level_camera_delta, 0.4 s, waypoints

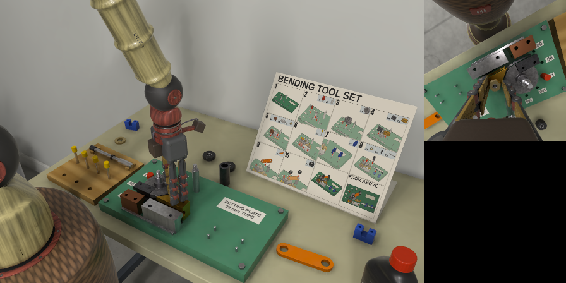R -115 657 770, 0 100 -1, -54 1 84, 35. Base. Camera 754, -2 55 83, 100 3 0

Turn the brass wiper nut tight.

R501500500500501500465 B500500500
